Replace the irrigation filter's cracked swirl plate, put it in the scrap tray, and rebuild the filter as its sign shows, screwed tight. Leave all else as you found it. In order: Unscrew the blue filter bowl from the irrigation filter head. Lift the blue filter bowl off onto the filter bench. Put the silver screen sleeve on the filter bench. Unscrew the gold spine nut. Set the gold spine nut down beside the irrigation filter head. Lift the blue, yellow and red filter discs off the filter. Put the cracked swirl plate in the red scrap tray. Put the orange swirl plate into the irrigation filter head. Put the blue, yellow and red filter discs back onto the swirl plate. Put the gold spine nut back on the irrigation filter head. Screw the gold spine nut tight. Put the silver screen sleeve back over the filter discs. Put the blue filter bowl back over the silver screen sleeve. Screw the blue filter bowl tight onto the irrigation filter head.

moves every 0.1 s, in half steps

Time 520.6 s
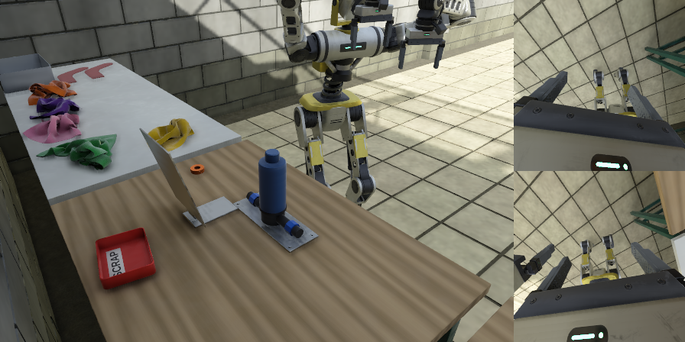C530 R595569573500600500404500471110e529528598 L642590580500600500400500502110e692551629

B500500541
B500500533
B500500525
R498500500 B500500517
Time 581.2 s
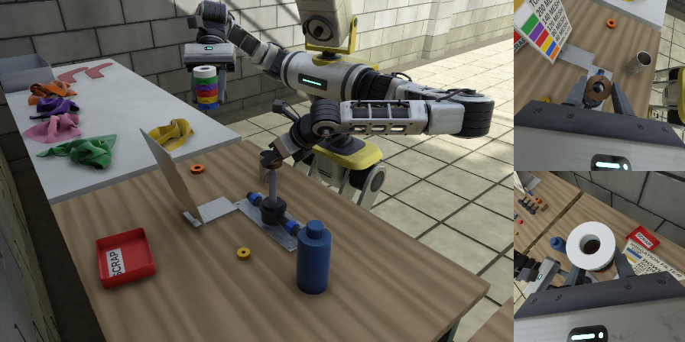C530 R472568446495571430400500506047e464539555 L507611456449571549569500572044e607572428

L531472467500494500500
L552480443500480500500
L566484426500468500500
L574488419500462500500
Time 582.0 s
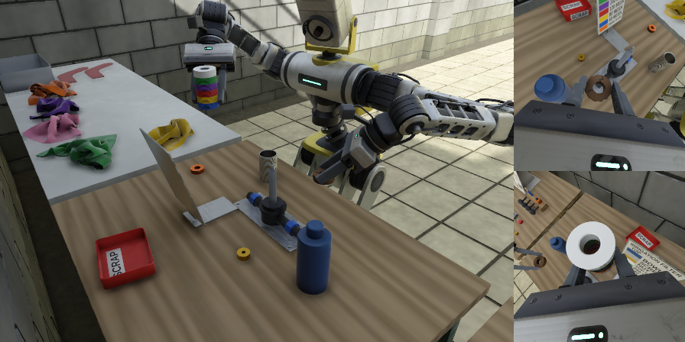C530 R472568446495571430400500506047e464540555 L536604424432571518526500597044e635584441

L572498421500466500500
L558500437500478500500e522524522
L543500456500490500500e507518511
L520498478
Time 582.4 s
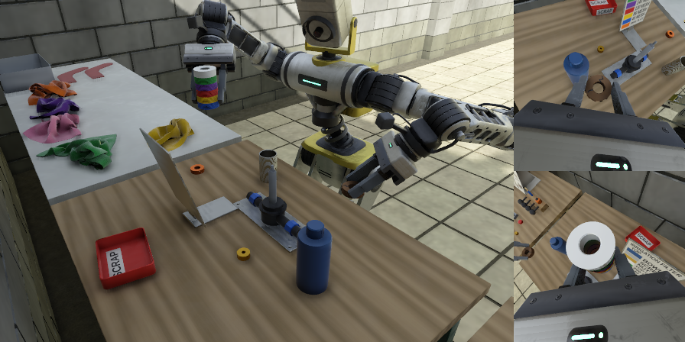C530 R472567446495571430400500506047e464540555 L547604411429570509512500599044e641589447

hold
L500502500
hold
B499500501
B493500507
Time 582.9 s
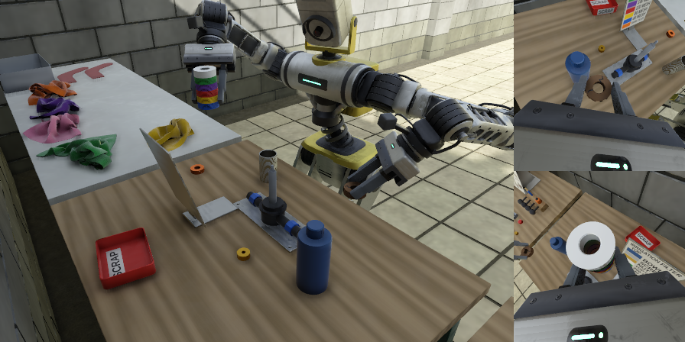C530 R472568446495571430400500506047e464539555 L548604411430571509512500599044e641589447

B481500519
L504498502500498500500 B467499533
R510494503 L508498503 B455498544
B447497553
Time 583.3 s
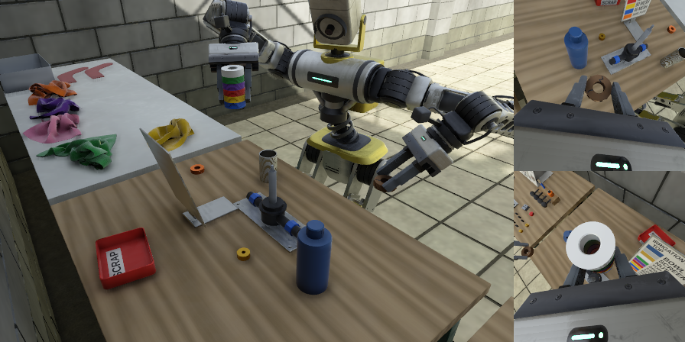C530 R491568447502571430400500497047e473539555 L570604419429571502502499600044e660589464

B441497559
R500500500 L502498502 B439497561
R502500500498498500500 L502498502 B440497560
B445497556
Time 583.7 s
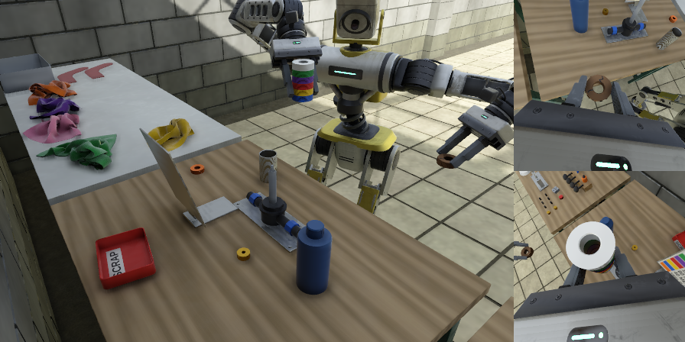C530 R531568455515571431402500478047e492540557 L613604442430570489484500599044e692590502

R496500502 B452497549
B462498538
B474499526
L496502498 B488500513
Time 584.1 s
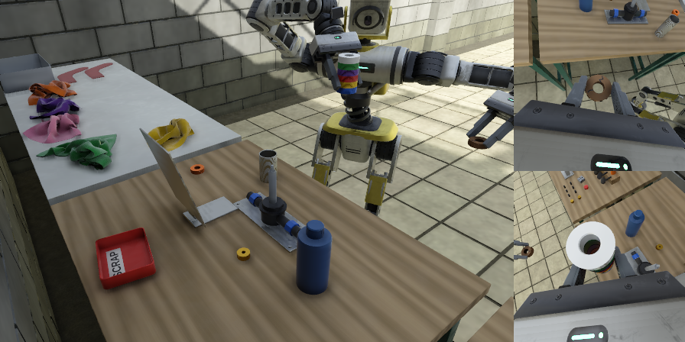C530 R555567465523570433406499466047e504540562 L638604462432570480472500596044e710590531

R494502495 L494502495 B503500507
L494502495 B517500514
B530501528
R502502496502500500500 L502502498 B542502541
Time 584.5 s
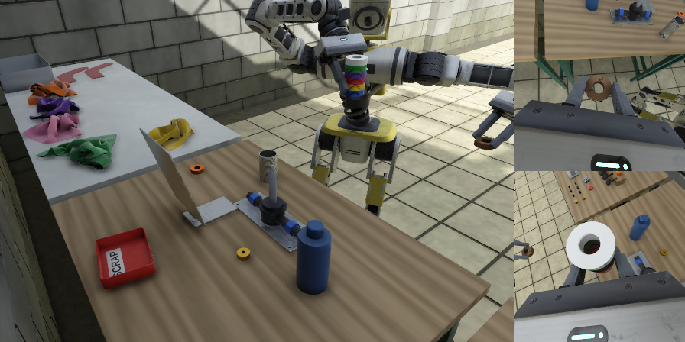C530 R558567457527570434408500462047e503540552 L641604459433571477467500594044e710589531

L504502498 B551503550
B557503556
B560503559
R502500500 B559503558
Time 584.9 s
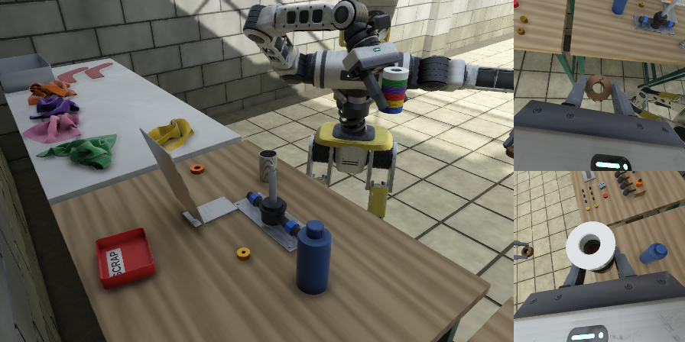C530 R573568429537571440415500447047e503540514 L654604445438571466452500588044e710589528

B555503554
R502498502 B547502547
B537502537
B525501525
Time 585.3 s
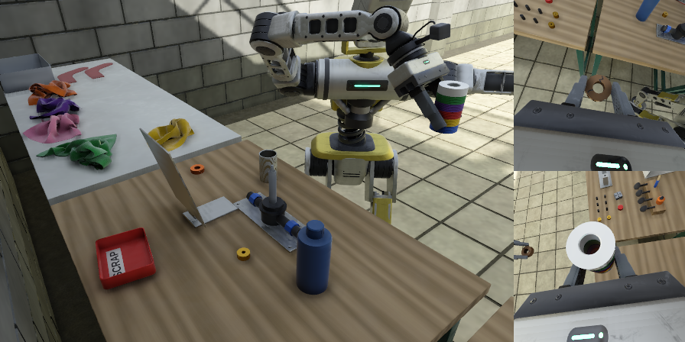C530 R590568407546571446424500435047e508540481 L668604435443571458440499580044e711589525

R498496504 B511500511
L498498502 B501500500
R495496506 B498500492
B499500486
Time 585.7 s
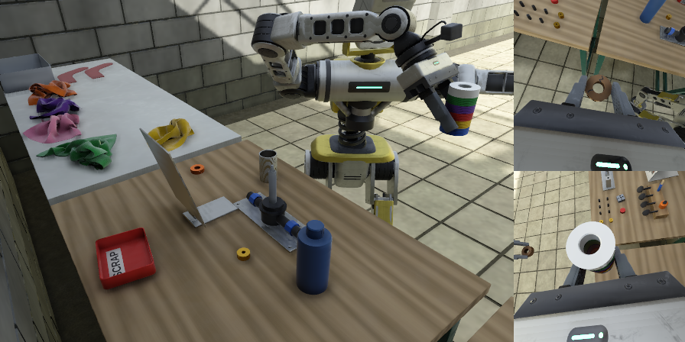C530 R591567406546571447425500434047e508540478 L669604433444571457439500579044e711589524

B501500480
L498500498 B501500474
B501500468
R498500500500502500500 B500500462
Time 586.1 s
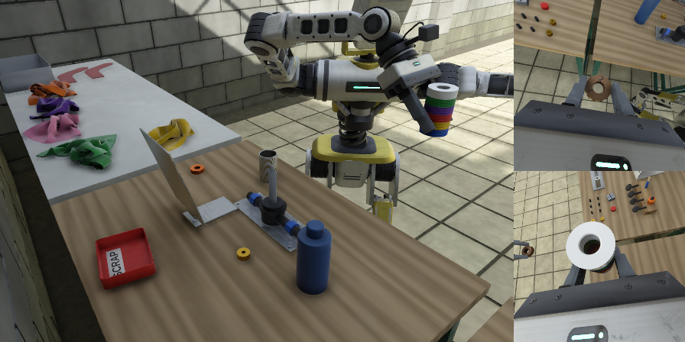C530 R580568405542571443420500440047e504540484 L660604426441571461445500584044e709589514

R498500500 B500500457
L498500500 B500500452
B500500447
R498498500 B500500442
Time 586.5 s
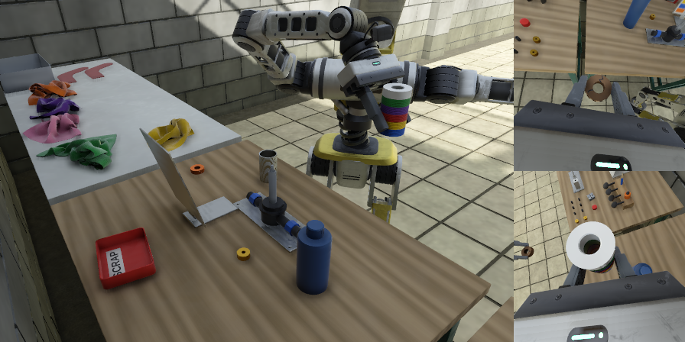C530 R560568407533571438411500454047e496540496 L642604416436571470458500591044e704589495

B500500438
B500500434
B500500430
R500500502 B500500427
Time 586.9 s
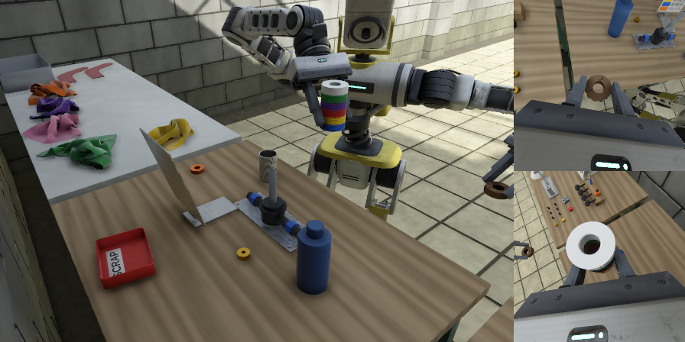C530 R533568414519571432404500472047e488540514 L615604407431571484477500597044e692589472

B500500424
B500500422
B500500420
B500500418
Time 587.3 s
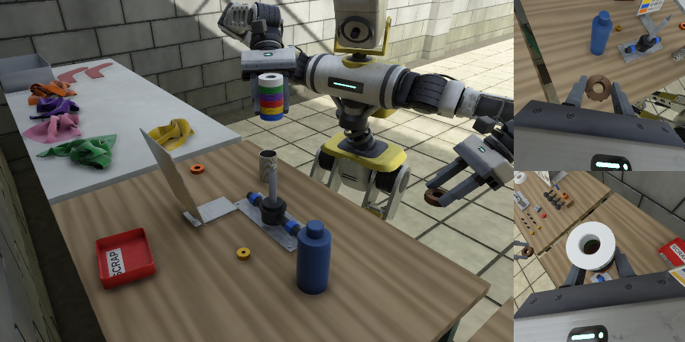C530 R504568430503571430400500496047e484540538 L582604403429571501501500600044e672589448

B500500416
B500500416
B500500416
L500500500 B500500416
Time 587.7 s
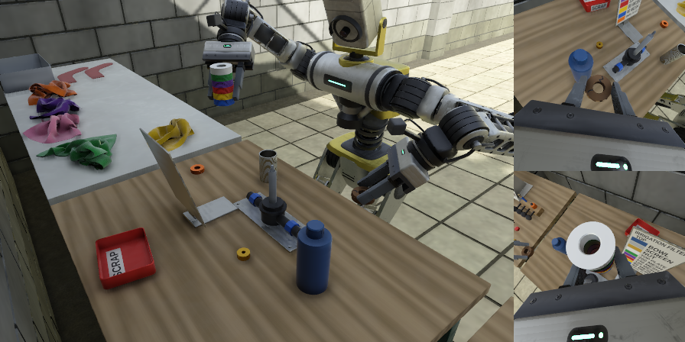C530 R477568454485571431402500522047e486540563 L546604408432571519526500596044e645589428

B500500417
B500500419
B500500420
B500500422
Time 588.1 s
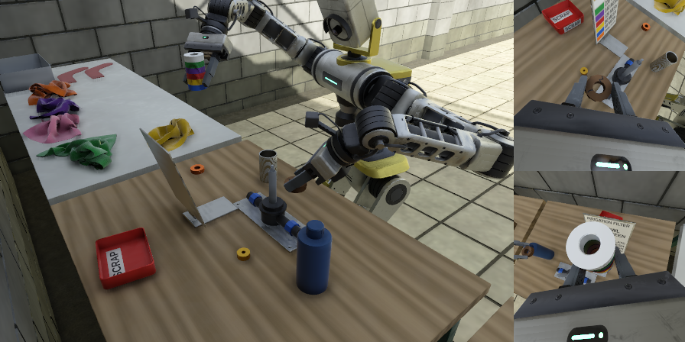C530 R458568483468571437411500545047e494540586 L514604421439571535550500587044e614589416

B500500424
B500500427
B500500431
B500500435
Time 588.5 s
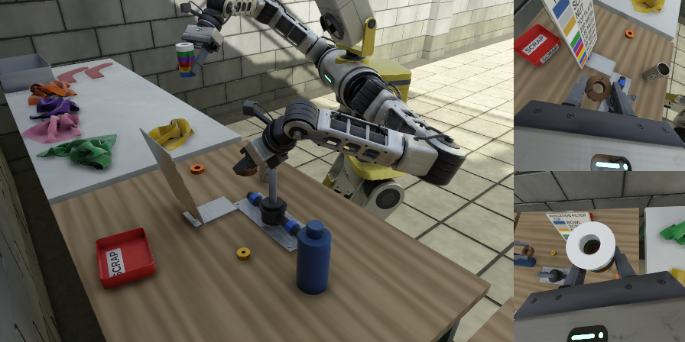C530 R448568512455571446423500564047e506540605 L488604440448571548568500573044e585589412

B500500438
B500500442
B500500448
B500500453
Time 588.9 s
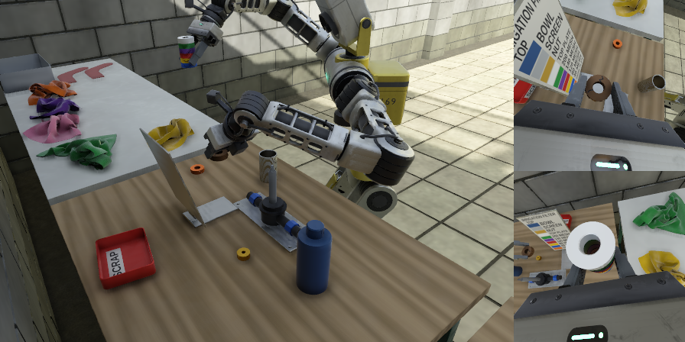C530 R445568537446571455436500577047e519540618 L471604458458571557580500560044e562589414

R500500498 B500500458
L502498498 B500500463
B500500469
B500500475
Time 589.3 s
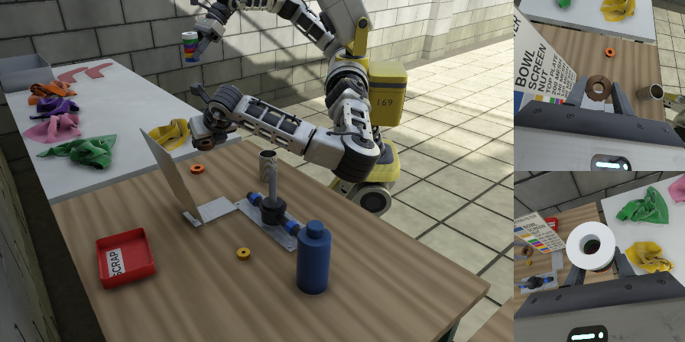C530 R445568552441571462445500584047e528540624 L463604471464571561586500551044e547589417

R500498498 B500500481
B500500487
L500500498 B500500493
hold
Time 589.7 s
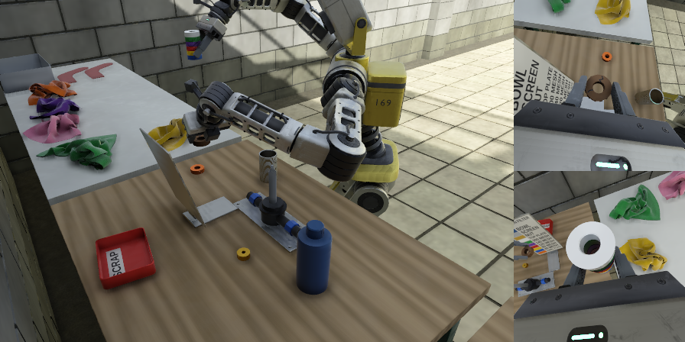C530 R446568558439571464449500586047e531540626 L460604476467571563588500547044e542589419

hold
hold
hold
L505504486502498502500
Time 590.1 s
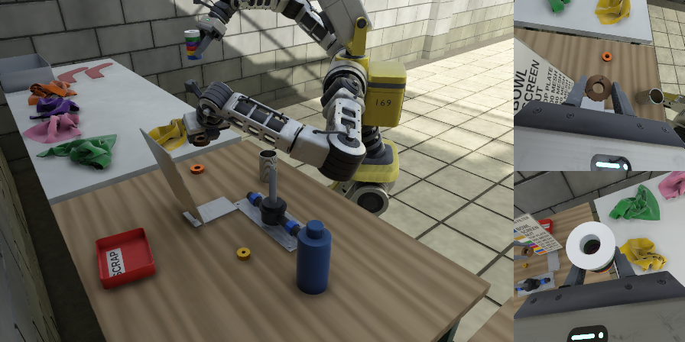C530 R446568558439571464449500586047e531540626 L460604476467571563588500547044e542589419

L515510469504496502500
L525516446506494503500
L533522429508492505500
L536526415508488505500
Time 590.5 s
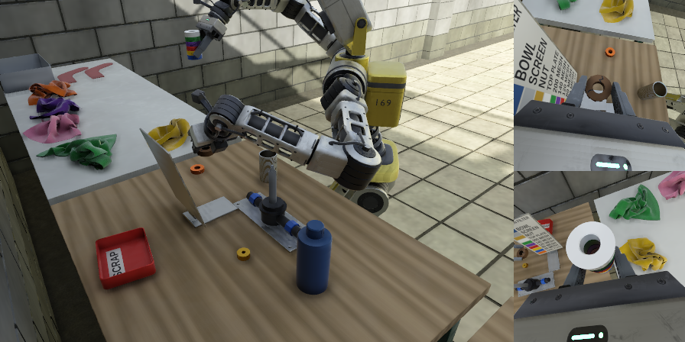C530 R446568558439571464449500586047e531540626 L465607465462567564586500551044e552596418

L533528407508482505500e565544508
L522528404506478505500e555540511
L508528400504474502500e539528510
L490528401502474500500e518514506
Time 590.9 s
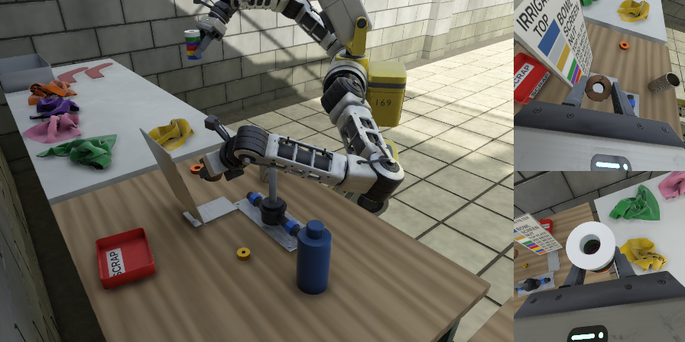C530 R446568558439571464449500586047e531540626 L469613444450562560577500564044e564604420

L471528403502474500500
L449528411500476500500
L431530421498478500500
L418530438496476498500
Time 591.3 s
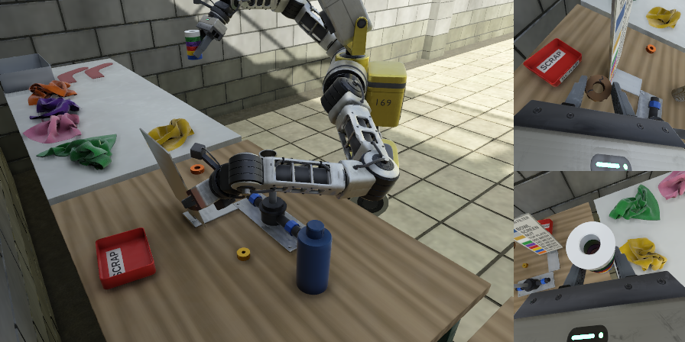C530 R446568558439571464449500586047e531539626 L460620424440562551564499577044e559601419

L408530451496474498500
L401532466496472496500
L398534478496468496500
L397536488496464496500
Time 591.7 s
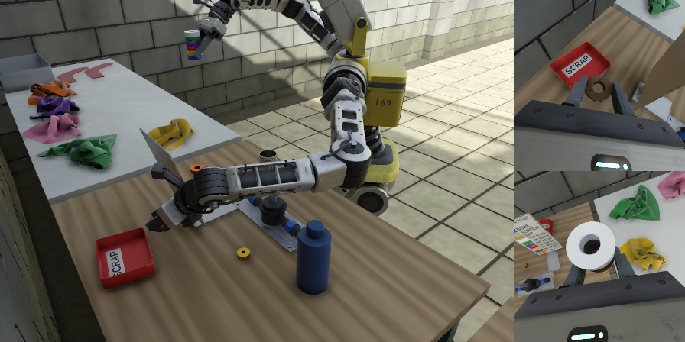C530 R446568558439571464449500586047e531539626 L439627416433565536547499588044e544592419

L400540494496462496500
L405544503497460494500
L413548507499458494500e417472528
L439544508499464494500e439488524
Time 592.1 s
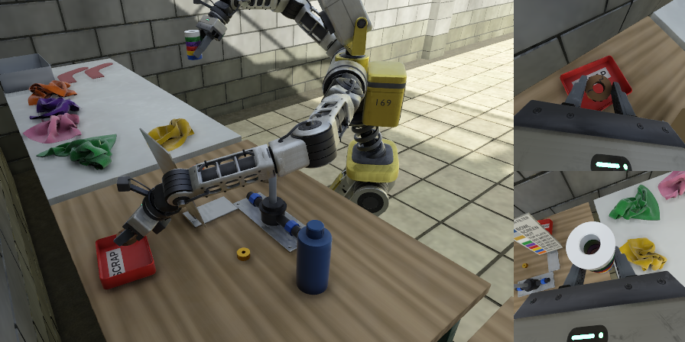C530 R446568558439571464449500586047e531540626 L419637415429569514519500598044e526583424

L469536507498472496500e466498515
L487518505500484498500
hold
hold
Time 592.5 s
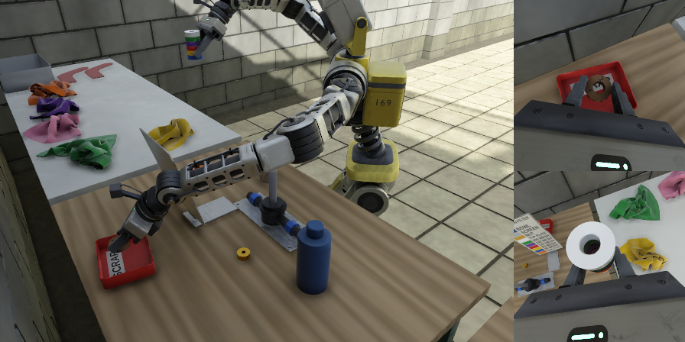C530 R446568558439571464449500586047e531540626 L415642416429571504506500600044e522583426

L500500502500500500500
hold
hold
L504522502
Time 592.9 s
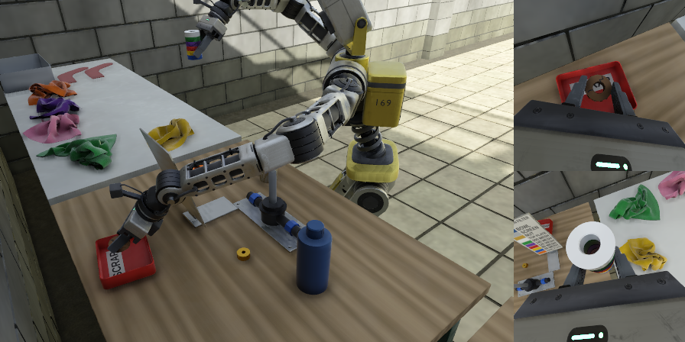C530 R446568558439571464449500586047e531540626 L414642416429571504506500600044e522583426

L506542503
L504548502
L502544502
L502536502
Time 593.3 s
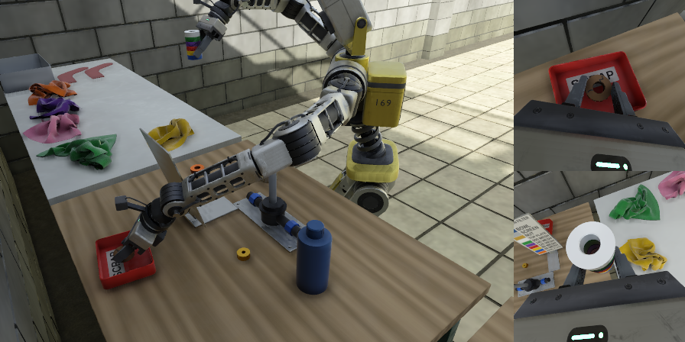C530 R446568558439571464449500586047e531540626 L415651416430571504506500600044e520585427

L502526500
L502514500
L500504500
hold
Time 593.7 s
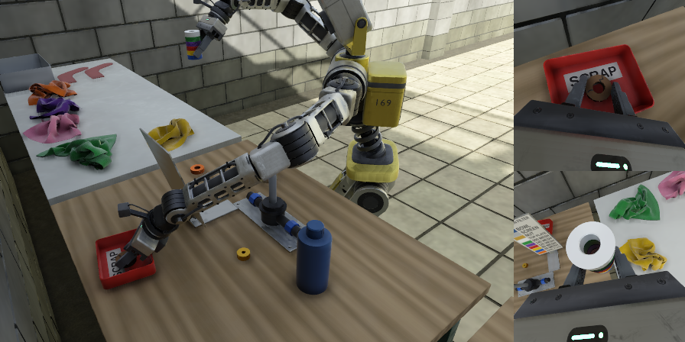C530 R446568558439571464449500586047e531540626 L416655416429571504506500600044e519586427

hold
L500502500500500500514
hold
hold
hold
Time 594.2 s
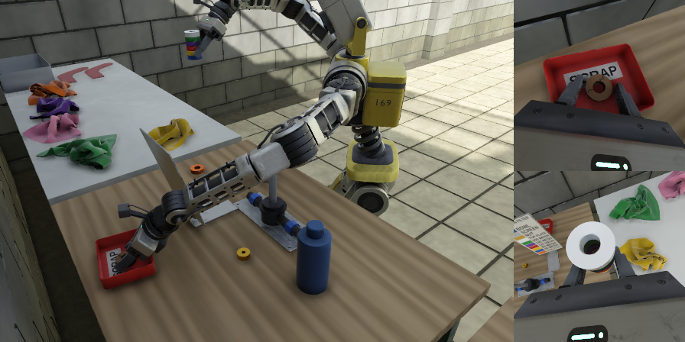C530 R446568558439571464449500586047e531540626 L416655416429571504506500600058e519586427

L510488501
L528470499
L550456499498514496500
L566446504497542486500
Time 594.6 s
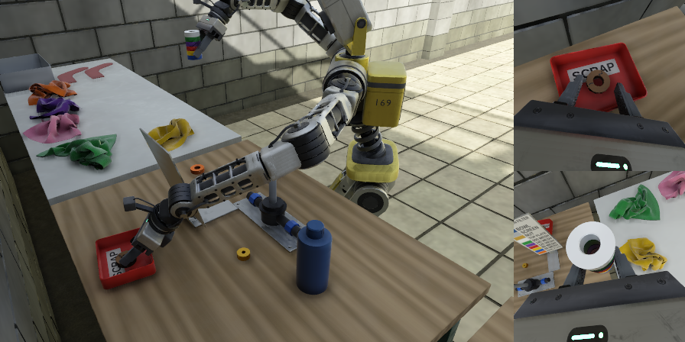C530 R446568558439571464449500586047e531540626 L421649416430572506510500600058e527585423

L580442508496560481500
L589440511496564483500
L599444514495558485500
L603448520495546489500
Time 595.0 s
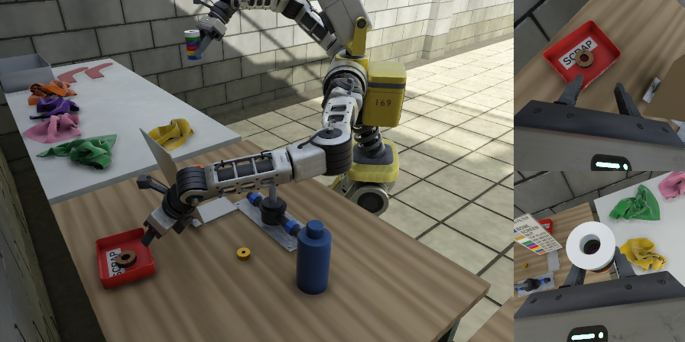C530 R446568558439571464449500586047e531540626 L440637418448580530551500586058e539587419

L602454528497534494500
L596460542500528498500
L591464555504528502511
L583468571506532505500
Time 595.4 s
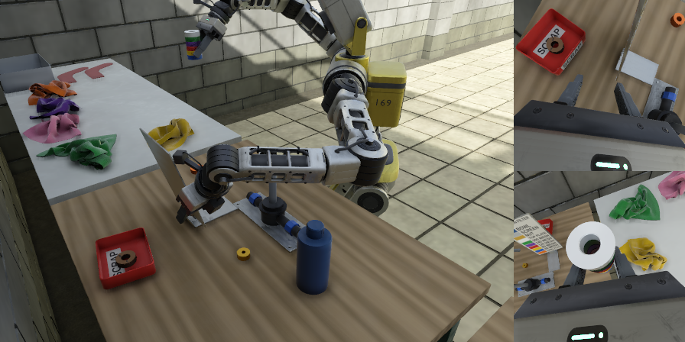C530 R446568558439571464449500586047e531540626 L461628427457581540569501573067e555592418

L574470586508538505500e548524505
L561472596508542503500e526520505
L550474603508546503500
L542476609506548503500
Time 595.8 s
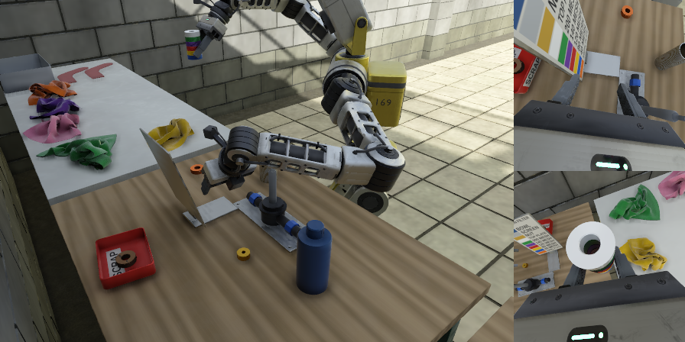C530 R446568558439571464449500586047e531539626 L475622447469577555587501549069e562596418

L533478612504550500500
L523480613500556498500e446482495
L515484610496562498500e420476498
L510486603494566499500
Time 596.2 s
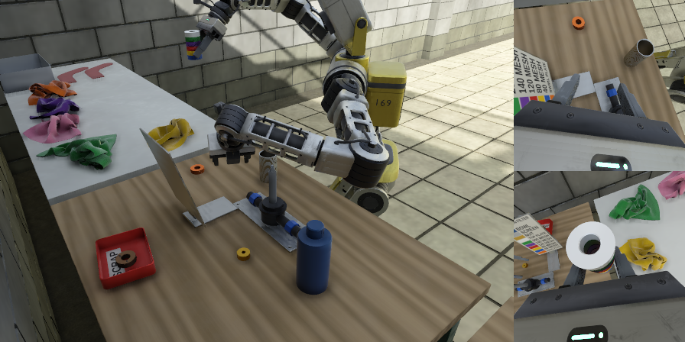C530 R446568558439571464449500586047e531540626 L481618471494578562600500510069e551592418

L505490597492570501500
L498496586488572503500
L495500576485574505500
L491504567485578507500
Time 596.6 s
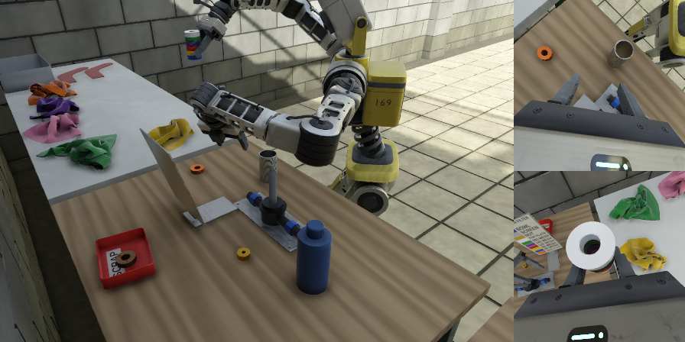C530 R446568558439571464449500586047e531539626 L481616490524583550590500456069e527581423

L486508559485584511500
L481514552486588517500
L477520548490594519500e414470578
L474524542492598519500e428474577
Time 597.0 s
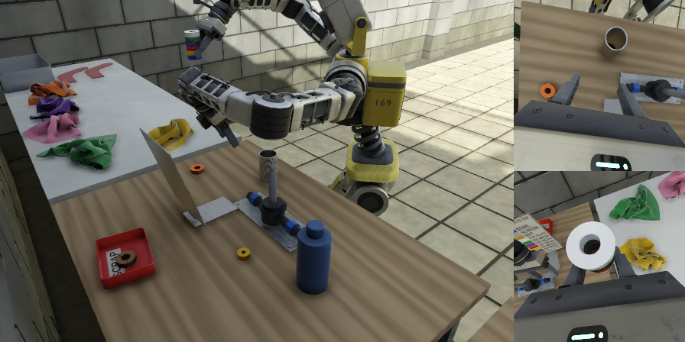C530 R446568558439571464449500586047e531539626 L477619502538591518542500409069e504573439

L472528535496598520500e441484573
L471532529500600518500e454496562
L469534525502602516500e462502555
L470536523505602513500e469506549
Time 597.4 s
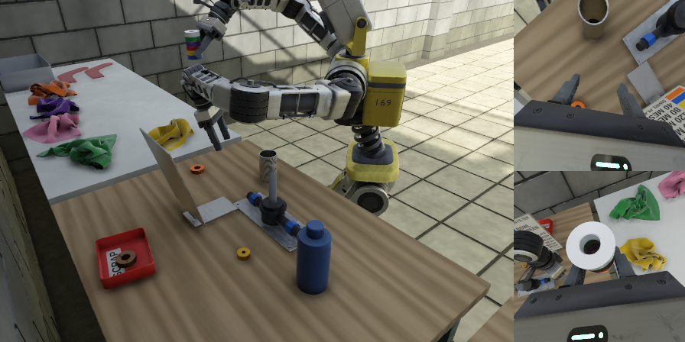C530 R446568558439571464449500586047e531539626 L470626509528595490467500405069e493572454

L472538523505600507500e476508542
L472538521502602502500e478510540
L472536523500602500500e480510538
L469536525496602500500e480510544
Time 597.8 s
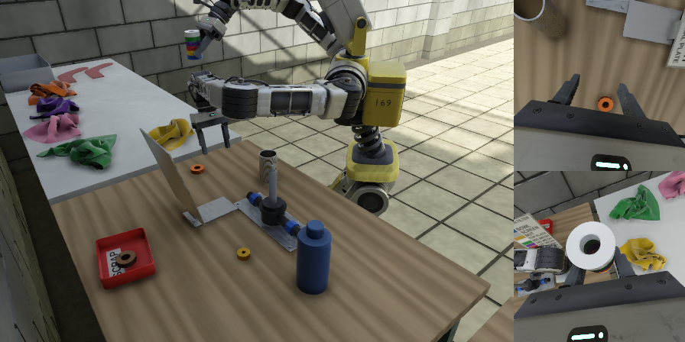C530 R446567558439571464449500586047e531539626 L464634514513596476411500455069e488574463

L467538529488602499500e481506548
L464536535480600500500
L460530542473594505500
L457522550465586513500
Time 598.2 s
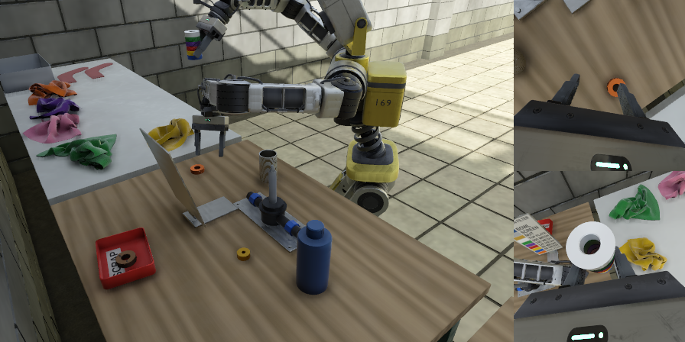C530 R446568558439571464449500586047e531540626 L456642522488591461404499528069e484575476

L459516548464574517500
L469512533472556515500e495494550
L479508514485538513500e500490522
L490502503493518507500
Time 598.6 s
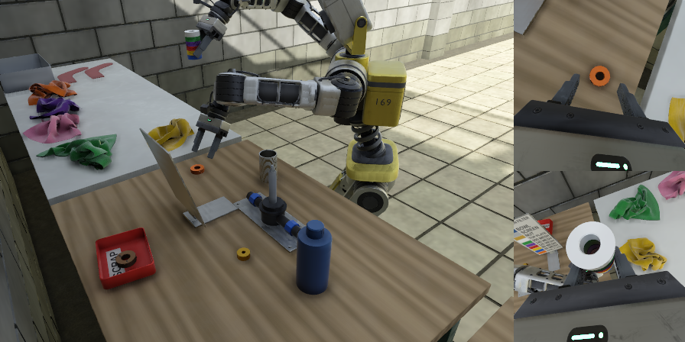C530 R446568558439571464449500586047e531539626 L449645529459579455426500567069e482574488

L498500500
hold
hold
L493518489
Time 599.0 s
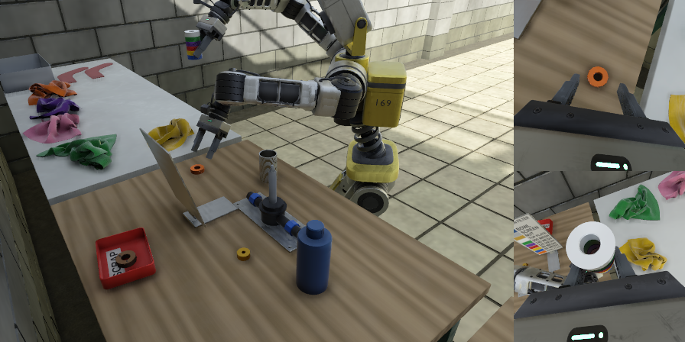C530 R446567558439571464449500586047e531540626 L448645529458579455427500568069e482574488

L484536480
L480542476
L482538478
L487530485
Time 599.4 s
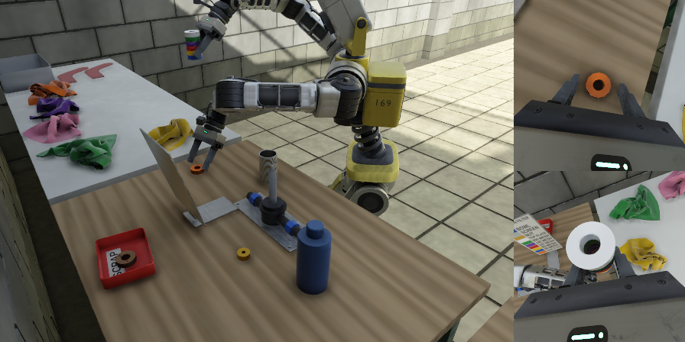C530 R446568558439571464449500586047e531540626 L444654524458579455427500568069e482579486

L491522489
hold
L498504498
hold
hold
